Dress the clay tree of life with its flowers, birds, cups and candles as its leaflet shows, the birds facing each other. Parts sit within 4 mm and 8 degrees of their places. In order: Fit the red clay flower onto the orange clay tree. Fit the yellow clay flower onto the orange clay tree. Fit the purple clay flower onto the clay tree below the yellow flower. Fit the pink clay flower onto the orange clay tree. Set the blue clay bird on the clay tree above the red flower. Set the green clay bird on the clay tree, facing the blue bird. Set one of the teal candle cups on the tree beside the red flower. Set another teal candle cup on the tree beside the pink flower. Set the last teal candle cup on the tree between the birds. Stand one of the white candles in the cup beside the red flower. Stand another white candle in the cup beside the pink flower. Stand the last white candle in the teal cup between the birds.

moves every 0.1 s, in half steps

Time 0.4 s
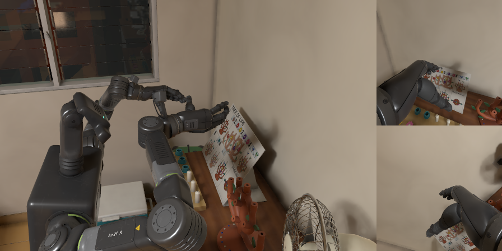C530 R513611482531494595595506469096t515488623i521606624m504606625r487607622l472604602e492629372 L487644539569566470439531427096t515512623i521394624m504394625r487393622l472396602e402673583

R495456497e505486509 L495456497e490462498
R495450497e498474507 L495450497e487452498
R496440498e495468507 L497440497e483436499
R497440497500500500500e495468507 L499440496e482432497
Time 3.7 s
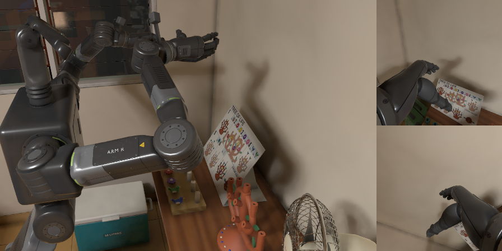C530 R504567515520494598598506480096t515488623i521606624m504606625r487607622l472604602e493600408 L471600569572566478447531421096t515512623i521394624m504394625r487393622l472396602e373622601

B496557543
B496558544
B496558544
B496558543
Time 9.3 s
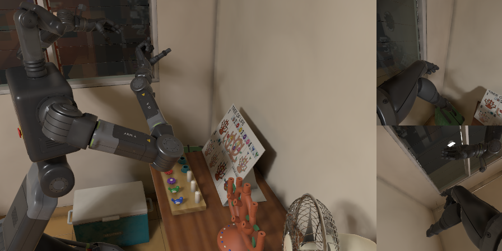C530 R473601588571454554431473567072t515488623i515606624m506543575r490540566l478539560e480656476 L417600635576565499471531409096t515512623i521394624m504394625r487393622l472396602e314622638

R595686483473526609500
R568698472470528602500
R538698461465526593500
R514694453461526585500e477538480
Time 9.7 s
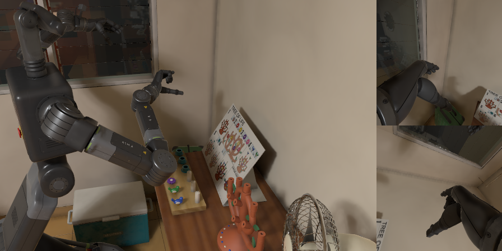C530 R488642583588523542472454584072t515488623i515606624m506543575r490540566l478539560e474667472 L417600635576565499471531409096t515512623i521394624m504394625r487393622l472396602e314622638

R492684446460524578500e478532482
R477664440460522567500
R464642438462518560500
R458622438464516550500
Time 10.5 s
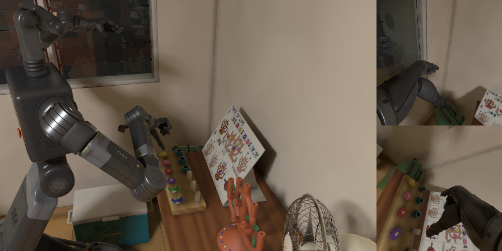C530 R476694561552585498515493599072t515488623i515606624m506543575r490540566l478539560e466678465 L417600634576565499471531409096t515512623i521394624m504394625r487393622l472396602e314622638

R486522481491502511500
R495510491
R500502497499500501500
hold
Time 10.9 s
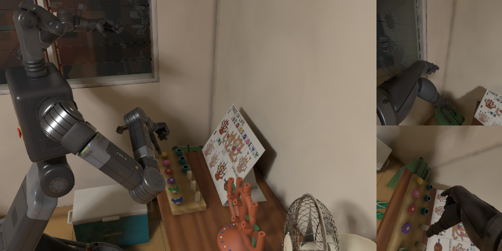C530 R473698557546588493516500599072t515488623i515606624m506543575r490540566l478539560e466679465 L417600634576565499471531409096t515512623i521394624m504394625r487393622l472396602e314622638

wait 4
R503498497
hold
hold
hold
R504520499t500505501i500496501
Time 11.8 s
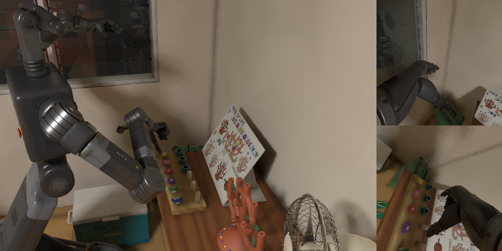C530 R473698557546588492516500599072t515488623i515606624m506543575r490540566l478539560e466678465 L417600634576565499471531409096t515512623i521394624m504394625r487393622l472396602e314622638

R510544499t500510502i500490502
R518574500t500511501i500488501
R523588501t500513500i500487500
R520594501t500510500i500489500e482516486
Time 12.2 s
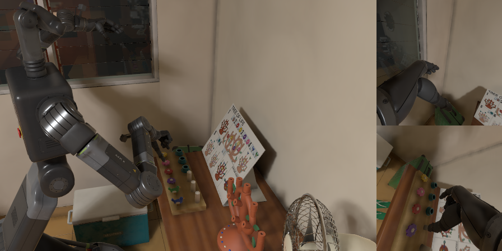C530 R475709558546588492517500599055t515499625i516594626m506543575r490540566l478539560e462681461 L417600634576565499471531409096t515512623i521394624m504394625r487393622l472396602e314622638

R514582501501500501500t500511500i500490500
R508564501t500505500i500494500
R504544499t500504500i500496500
R501522499500500500500t500503500
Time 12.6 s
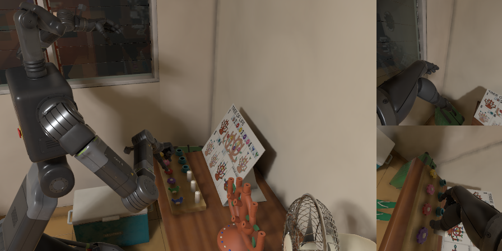C530 R478725558546589492517500599038t515510625i516582625m506543575r490540566l478539560e460684460 L417600635576565499471531409096t515512623i521394624m504394625r487393622l472396602e314622637

R501506499t500506500i500492500m500500499r500500499l500500499
Rt499500500i499500500m500501500r500500499
Rt500504500i500496500m500500499
Rt500499500i500504500m500500501r500500501
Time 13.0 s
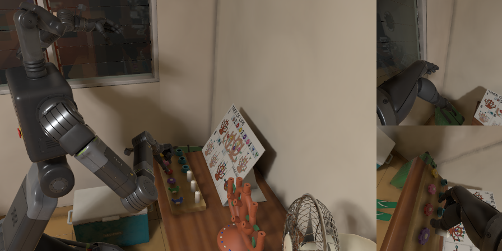C530 R478726558546589492517500599033t515513625i515579626m506544574r490540566l478539559e459684460 L417600635576565499471531409096t515512623i521394624m504394625r487393622l472396602e314622637

Rr500500501
hold
hold
Rm500500499
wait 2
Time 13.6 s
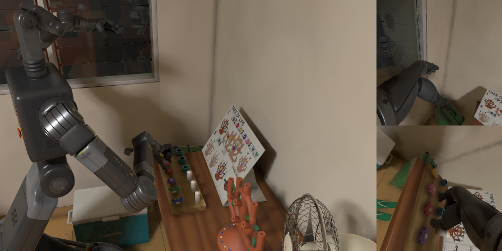C530 R478726558546589492517500599035t515513625i515581625m506543574r490540566l478539559e459684460 L417600634576565499471531409096t515512623i521394624m504394625r487393622l472396602e314622637

R499522499t500505500i500495500
R499540499
R499542499i500495500
R501526499t500504500i500495500
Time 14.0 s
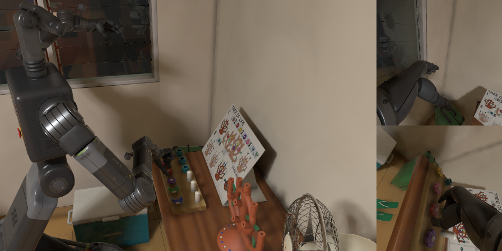C530 R478732558546589492517500599028t515517625i515576626m506543574r490540566l478539559e457686460 L417600634576565499471531409096t515512623i521394624m504394625r487393622l472396602e314622637

R501514499t500504500i500495500
Rt500504500i500495500
Rt500505500i500495500
Rt500500499i500495500
Rt500504499i500496499r500500499
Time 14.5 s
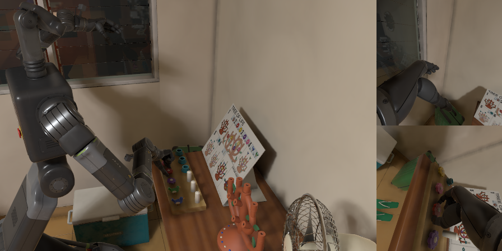C530 R478733558546589492517500599022t515520625i515572626m506543574r490540566l478539559e457686460 L417600634576565499471531409096t515512623i521394624m504394625r487393622l472396602e314622637

Rt500508498i500492498m500500498r500500497l501501498
Rt501511498m500500497
Ri501492498m500500497r500500497l501501497
Rm500500497r500500497
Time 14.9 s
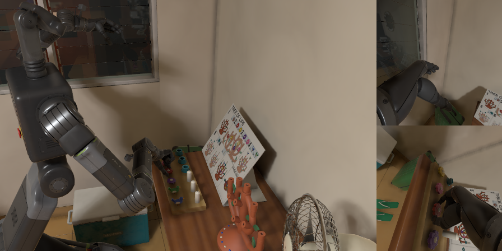C530 R478733558546589492517500599021t515521624i515571625m506543572r490540564l479540557e457686460 L417600634576565499471531409096t515512623i521394624m504394625r487393622l472396602e314622637

Rm500500497r500500497l500500498
Rm500500497r500500497l500500498
R501490499
R501472499m500500497r500500497l500501498
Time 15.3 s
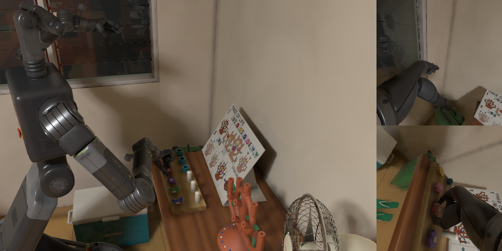C530 R478733558546589492517500599021t515521624i515571625m506543568r490540560l479540554e457686460 L417600634576565499471531409096t515512623i521394624m504394625r487393622l472396602e314622637

R502452496
R503438492m500500497r500501498l500501498
R513430472500500494500
R522428443504500486500m500501498r500501499l500501498
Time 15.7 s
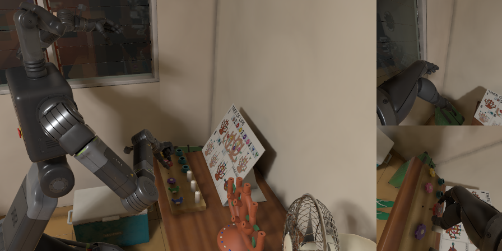C530 R479722556547588492517500599021t515521624i515571625m506543564r490541558l478541552e460683458 L417600635576565499471531409096t515512623i521394624m504394625r487393622l472396602e314622637

R532436416504500475500e513464412
R537444400508500466500m500501499r499501499
R537456397509500462500
R537464400510500460500
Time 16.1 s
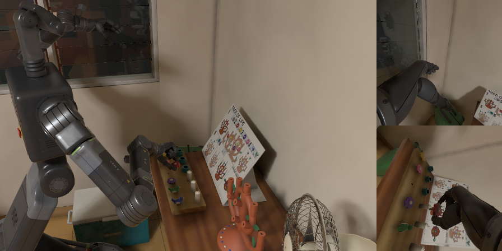C530 R487709536566575497515490598021t515521624i515571625m506545563r490541557l478542551e460676438 L417600634576565499471531410096t515512623i521394624m504394625r487393622l472396602e314622638

R534470406508500458500r500502499
R537474409508502458500
R537476412508502458500e468452416
R538478410508500458500
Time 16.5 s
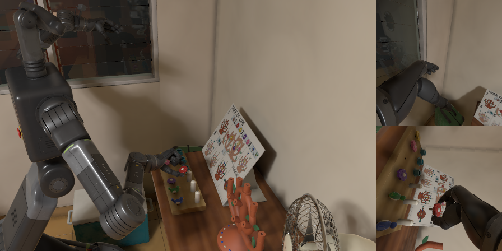C530 R495703518585553501512480597021t515521624i515571625m506545563r490543556l478542551e454667419 L417600634576565499471531409096t515512623i521394624m504394625r487393622l472396602e314623638

R538480410508500458500
R541482408508500458500
R544480405508502458500
R549480401508500458500
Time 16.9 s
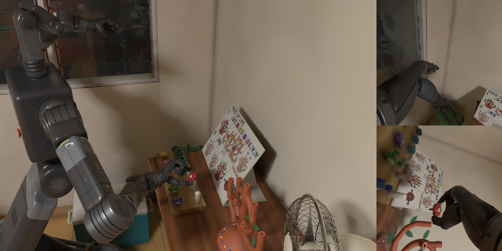C530 R502699502595531503506472596021t515521624i515571625m506545563r490543556l478542551e449656406 L417600634576565499471531409096t515512623i521394624m504394625r487393622l472396602e314623638

R554480401508500461500
R560482399508500464500
R567486409506500473500
R570496422504500483500
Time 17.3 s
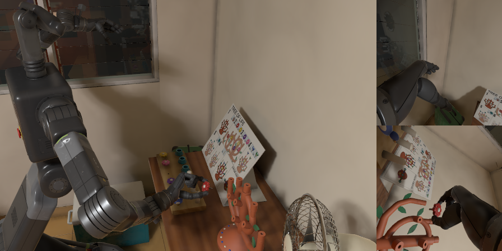C530 R516694481600506505497467594021t515521624i515571625m506545563r490543556l478542551e448646401 L417600634576565499471531410096t515512623i521394624m504394625r487393622l472396602e314623638

R567504449
R555510475500502497500e511508509
R536510495
R517506504
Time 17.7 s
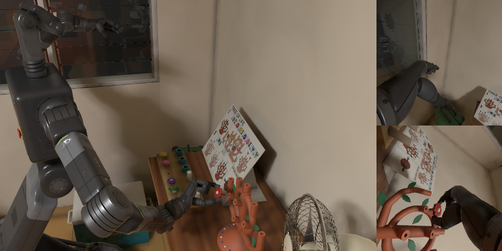C530 R525696476600504505497466594021t515521624i515571625m506545563r490543556l478542551e449646402 L417600634576565499471531410096t515512623i521394624m504394625r487393622l472396602e314622638

R504502502
hold
R500500500
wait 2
R503500503
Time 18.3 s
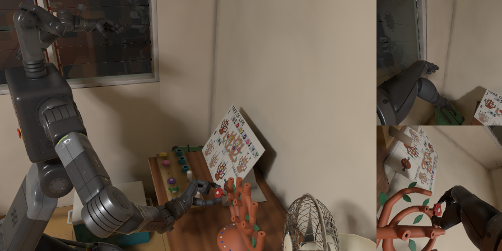C530 R525696476600504504497466594021t515521624i515571625m506545563r490543556l478542551e449646402 L417600634576565499471531410096t515512623i521394624m504394625r487393622l472396602e314622638

R501500504
hold
R501500501
hold
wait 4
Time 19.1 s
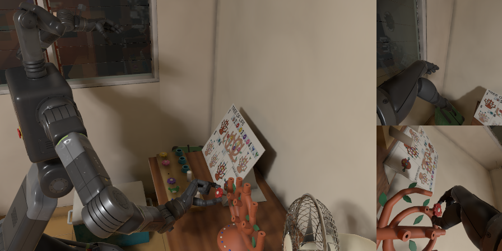C530 R525696476600504504497466594021t515521624i515571625m506545563r490543556l478542551e449647402 L417600634576565499471531410096t515512623i521394624m504394625r487393622l472396602e314622638

R508502501503500500500t500509499
R514504501504500499500
R517506501
R515506502
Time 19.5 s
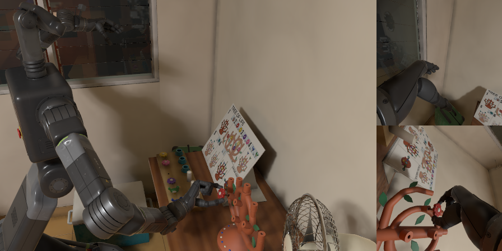C530 R527697476600503504497465594021t515521624i515571625m506545563r490543556l478542551e450649403 L417600634576565499471531410096t515512623i521394624m504394625r487393622l472396602e314622638

hold
hold
R501500501
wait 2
R507502502
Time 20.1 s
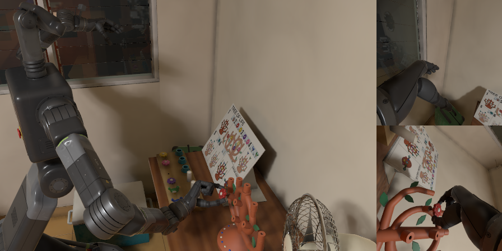C530 R529698477600503504497465593021t515521624i515571625m506545563r490543556l478542551e450650404 L417600634576565499471531410096t515512623i521394624m504394625r487393622l472396602e314622638

R513506502
R517508504
R515508505
R511506504
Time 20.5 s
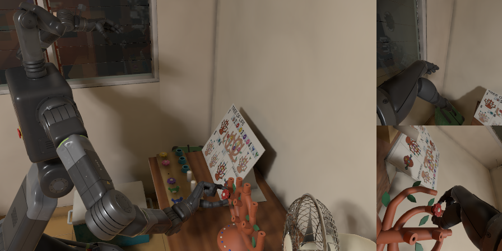C530 R531699477600503504497465593021t515521624i515571625m506545563r490543556l478542551e450652405 L417600634576565499471531409096t515512623i521394624m504394625r487393622l472396602e314622638

R507504502
hold
hold
R504500502
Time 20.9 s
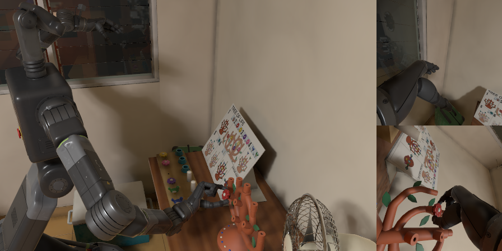C530 R532700477600503504497465593021t514522624i515571625m506545563r490543556l478542551e450653405 L417600634576565499471531410096t515512623i521394624m504394625r487393622l472396602e314622638

hold
hold
R503500500t501504499i500496499
R500500500t501500500i500500501
Rt500499500i500501500
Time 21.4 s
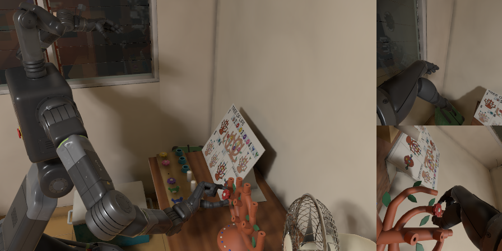C530 R532700477600503504497465593022t514521624i515572625m506545563r490543556l478542551e450653405 L417600634576565499471531410096t515512623i521394624m504394625r487393622l472396602e314622638

Rt500498500i501501500
Rt500498500i501502499
Rt500497500i500503500
Rt500495500i499505500m500499504r500498504l500499503
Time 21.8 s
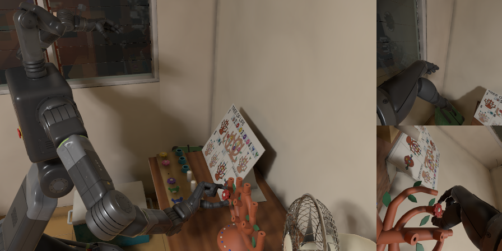C530 R532700477600503504497465593026t514519624i516574625m506545563r490543556l478542551e450653405 L417600634576565499471531409096t515512623i521394624m504394625r487393622l472396602e314622638

R497496500t500497500i499503500m500499507r500499503
R485490498t501495500i500505500m500498507r500498507l501498506
R468482497i500504500m500500506r500500504l500499503
R447478512499498501500m500500504r500500504l500500503
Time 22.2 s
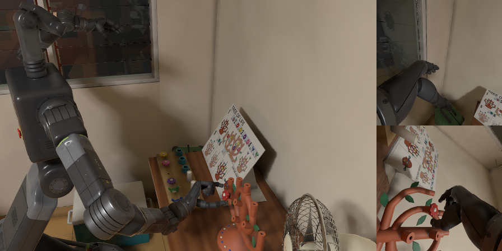C530 R527697477600503504497465594034t515513624i515580625m506543572r490541562l478540556e450650404 L417600634576565499471531410096t515512623i521394624m504394625r487393622l472396602e314622638

R434480534497494503500m500501503r500500502l500500502
R432488562491486505500r500500502
R437498583484478509500
R446504590479470513500r500499501l501500501
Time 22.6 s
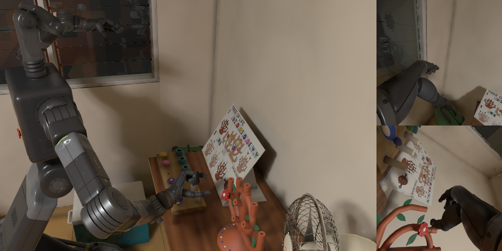C530 R515696488599507512490470595035t515512624i515581625m506544574r490541564l478540558e449647402 L417600634576565499471531410096t515512623i521394624m504394625r487393622l472396602e314622637

R454506586478468514500r500499501
R461508580478468514500r500499501
R464508577478468514500l500499501
R469508573478466514500
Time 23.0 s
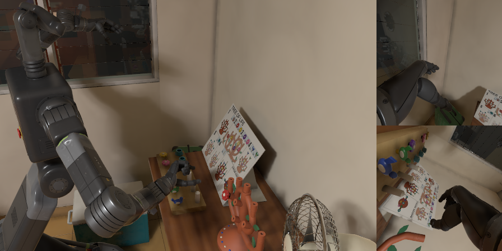C530 R505698507592521533470485594035t515512624i515581625m506544574r490540566l479539559e451648404 L417600634576565499471531409096t515512623i521394624m504394625r487393622l472396602e314622637

R470508572478466514500
R475508568478466514500
R476508567478468514500
R479506558479472513500
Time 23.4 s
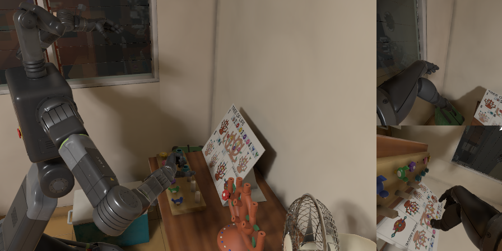C530 R500700519582533546453494588035t515512624i515581625m506544574r490540566l479539560e454651407 L417600634576565499471531409096t515512623i521394624m504394625r487393622l472396602e314622637

R480504553484474512500
R483504547485476510500
R484506546485478510500
R487504543485478510500
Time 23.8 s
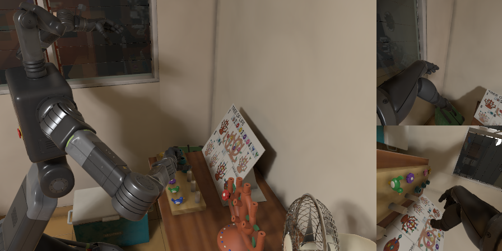C530 R495702529571544555439499579035t515512624i515581625m506544574r490540566l479539560e465646415 L417600634576565499471531409096t515512623i521394624m504394625r487393622l472396602e314622637

R487504543485478510500
R483508553484474512500
R479508561479472513500
R479510567477470513500
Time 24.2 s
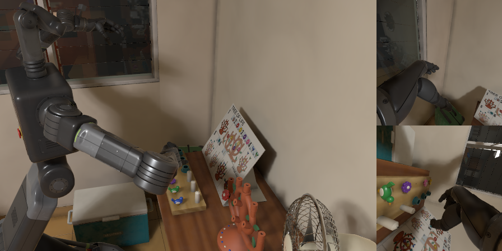C530 R490704541555557561424503565035t515512624i515581625m506544574r490540566l479539560e477637428 L417600634576565499471531409096t515512623i521394624m504394625r487393622l472396602e314622637

R480508568475468514500
R479512570475468514500
R476512572478468514500
R474514576478468514500
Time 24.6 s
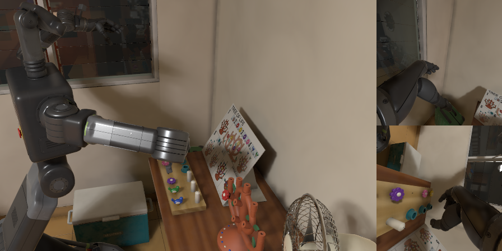C530 R486707554538570560413505549035t515512624i515581625m506544574r490540566l479539560e486629449 L417600634576566499471531409096t515512623i521394624m504394625r487393622l472396602e314622637

R472516580478468514500
R470518590478468514500
R467524596478468514500
R466528600481472512500
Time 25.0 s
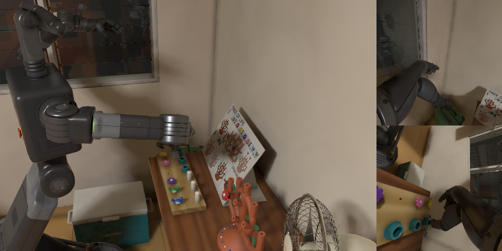C530 R478712573515583554403502525035t515512624i515581625m506544574r490540566l479539560e488631475 L417600635576566499471531409096t515512623i521394624m504394625r487393622l472396602e314622637

R463536600484476509500
R465544590491486505500
R472550571
R483548541500500500500
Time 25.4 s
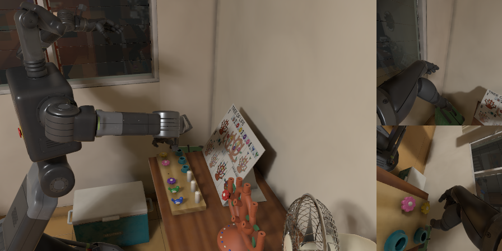C530 R471722590508587550401499516035t515512624i515581625m506544574r490540566l479539560e480640498 L417600635576565499471531409096t515512623i521394624m504394625r487393622l472396602e314622637

R492538518
R500522503
hold
hold
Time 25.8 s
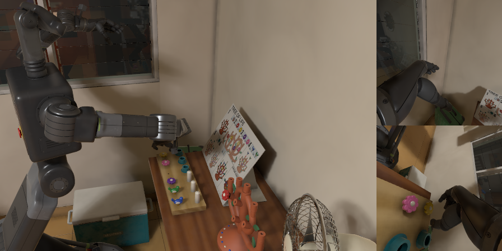C530 R471726592508586550401499517035t515512624i515581625m506544574r490540566l479539560e477645502 L417600634576566499471531409096t515512623i521394624m504394625r487393622l472396602e314622637

R499498499
hold
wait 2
R499496496
R499496493
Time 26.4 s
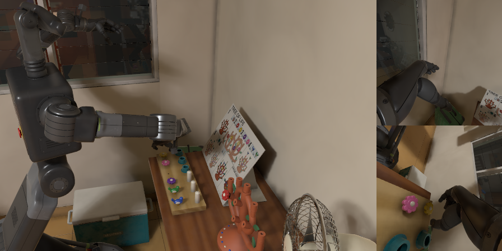C530 R471726592508586550401499517035t515512624i515581625m506544574r490540566l479539560e477645502 L417600635576565499471531409096t515512623i521394624m504394625r487393622l472396602e314622637

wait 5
R499498499
hold
hold
R499518499500498500500t500505500i500495500
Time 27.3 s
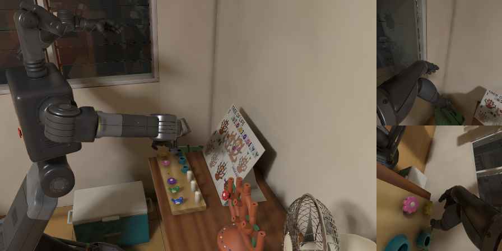C530 R470726591508586550401500517035t515512624i515581625m506544574r490540566l479539560e478645501 L417600635576565499471531409096t515512623i521394624m504394625r487393622l472396602e314622637

R496536498499496499500
R496540498t500505500i500495500
R499526499t500504500i500496500
R501512499t500504500i500496500
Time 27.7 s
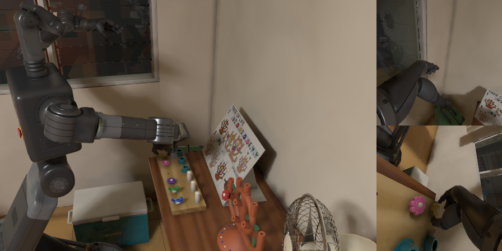C530 R470733591508587549401500515027t515518624i515575625m506544574r490540566l479539560e475650504 L417600635576565499471531409096t515512623i521394624m504394625r487393622l472396602e314622637

Rt500504500i500496500
R500500497t500504500i500496500
Rt500501500i500496500
Ri500499500
Rt501505499i501496499r500500499l500500499
